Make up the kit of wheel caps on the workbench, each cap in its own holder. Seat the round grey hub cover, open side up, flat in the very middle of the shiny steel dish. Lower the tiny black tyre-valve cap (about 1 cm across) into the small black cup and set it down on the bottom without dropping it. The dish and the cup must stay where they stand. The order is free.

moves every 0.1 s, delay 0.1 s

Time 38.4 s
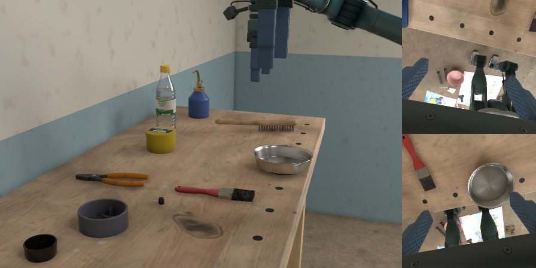C516 R534541506501600500532500595110e594503548 L525519406500600500532500595110e576474352

hold
R500503500 L500502500
R500509500e500509500 L500509500e500509500
R500517500e500517500 L500517500e500518500
R500523500e500522500 L500523500e500522500
R500526500e500524501 L500526500e499522499
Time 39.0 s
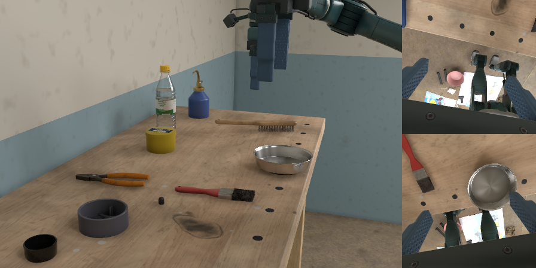C516 R534546506501600500532500595110e594507548 L525524406500600500532500595110e576478351

R500523500e500522501 L500523500e500521499
R500520500e500519500 L500520500e500520500
R500519500e500520500 L500520500e500520500
R500518500e500520500 L500519500e500520500
R500512500e500516498 L500512500e501517502
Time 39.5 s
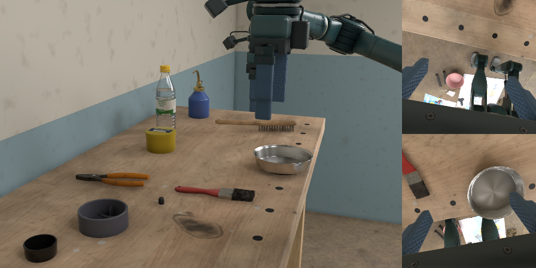C516 R534560506501600500532500595110e594521549 L525538406500600500532500595110e576492351

R500505500
L500500500
hold
hold
hold
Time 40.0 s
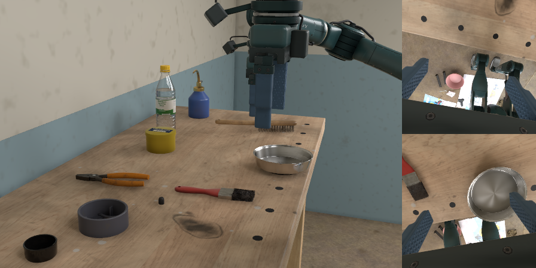C516 R534561506501600500532500595110e594523548 L525539406500600500532500595110e577494352

R503501508 L502508494501499502500
R506500517 L503517486501498504500
R510500526 L505527478502498507500
R512500534 L506534472502497509500
R514500541 L507539469503497510500
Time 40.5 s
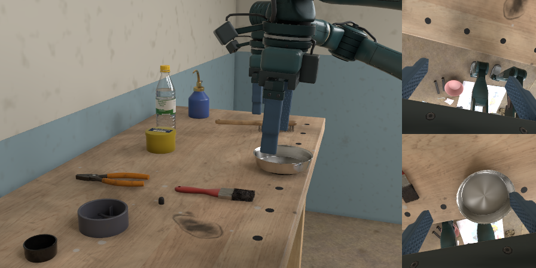C516 R538561517501600500532500595110e600525556 L527550397490599502529501596110e582503339

R514500541 L506538469503497510500
R513501536 L506533473502497509500
R511501530 L505528478501497507500
R509500528 L505526479501498506500
R508500524 L503523483501498506500
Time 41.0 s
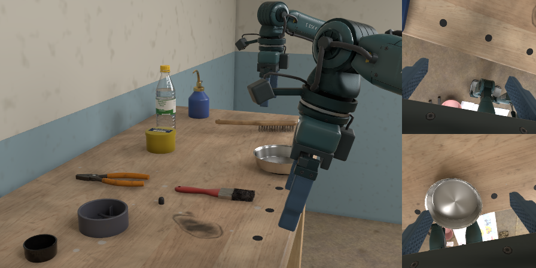C516 R545561536500600500532500595110e611528565 L530567383474596506524500597110e587538321

R506500518e511499506 L500520488501498506500e486588508
R505501517 L499520488501498505500e496570512
R505500516 L500520487501498505500e506556512
R506500515 L495519491501497505500e508538509
R505501515 L480520504500498504500e501510503
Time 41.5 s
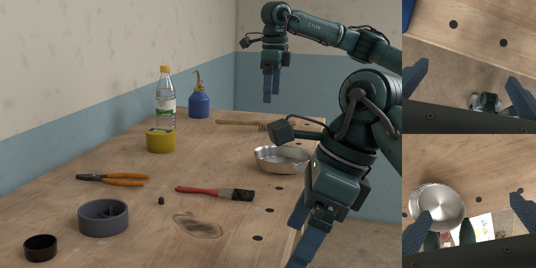C516 R547561544501600500532500595110e615527568 L530577377464593508521499598110e584571325

R504501512 L471516516500499503500e492483497
R502500507 L473507520e486471496
L477501519e480476502
L478499518e474499514
L474499523e464518529
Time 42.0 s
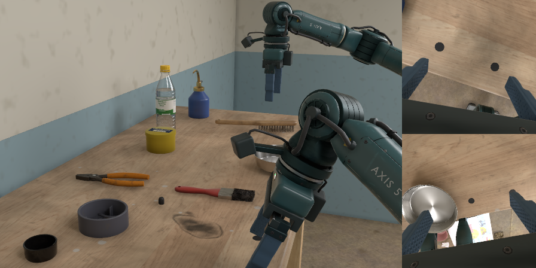C516 R549561549501600500532500595110e618528569 L517582385460591508519500598110e579566326

L467498532e458515536
L462497537e457508540
L462496537
L462497536
L462498536
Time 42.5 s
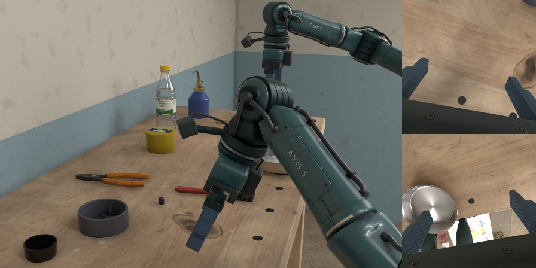C516 R549561549501600500532500595110e618528569 L496581405461592508519500598110e554573351

L461498537
L461498536500500501500
L461499536
L461501536e483483539
L462505535
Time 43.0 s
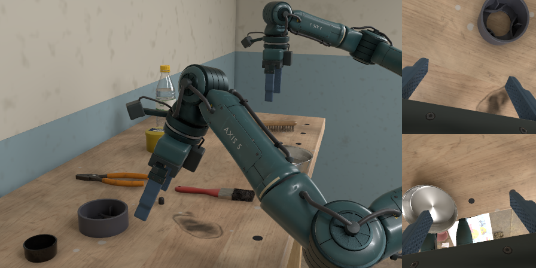C516 R549561549501600500532500595110e618528569 L475580426461592507520500598110e541567375

R500501500 L465509532
L472511525
L480510517
L489507509
L495504502
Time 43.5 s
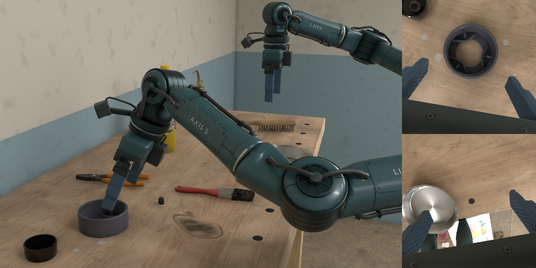C516 R549561549501600500532500595110e618528569 L462584438460591508519500598110e538562391

hold
hold
hold
L500500500
L499501500
L493506501
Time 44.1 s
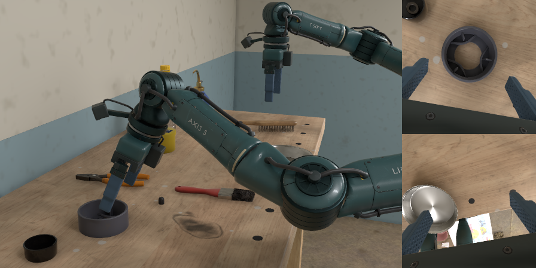C516 R549561549501600500532500595110e618528569 L461584438460591508519500598110e538562391

L488510501
L487513502
L489515502500500500497
L491515501
L493515501500500500497
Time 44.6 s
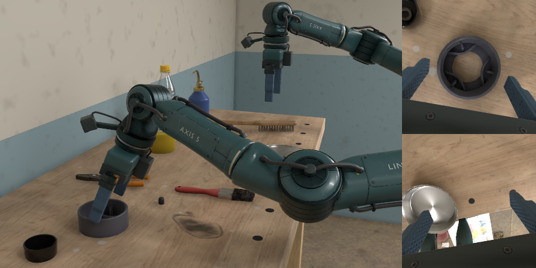C516 R549561549501600500532500595110e618528569 L455591439460592508519500598107e538561396

L494514501
L495512501
hold
L499502500
L500500500500500501497
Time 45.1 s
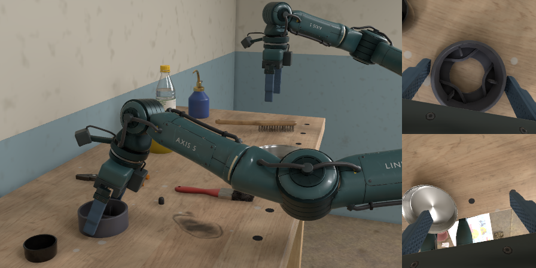C516 R549561549501600500532500595110e618528569 L453596439460591508519500598104e538562398

hold
L500500499500500500497
hold
L500500500500500500497
hold
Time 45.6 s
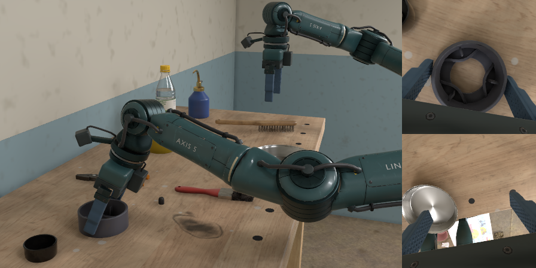C516 R549561549501600500532500595110e618528569 L453596439460591508519500598095e538562397

L500500500500500500497
hold
L500500500500500500497
hold
L500500500500500500497
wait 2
L501491501
L502479502500501500500
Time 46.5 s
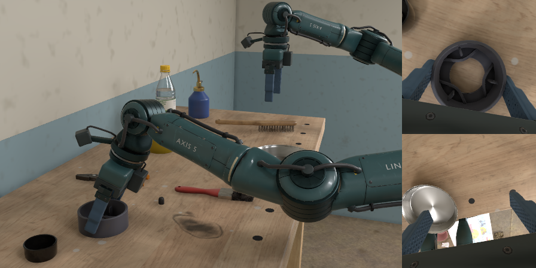C516 R549561549501600500532500595110e618528569 L453596439460591508519500598091e538562397

L505466505500502500500
L509460508500503500497
L519465515500503500500
L530475522500503500500
L537487527500504500500e501508494
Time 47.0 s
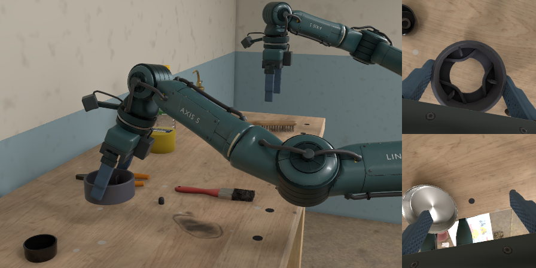C516 R549561549501600500532500595110e618528569 L458580443460591510523500597091e537557398

L541497529500503499500
L542501531500503499500
L542501531500503500500
L542501531500503500500
L541501531500503499500
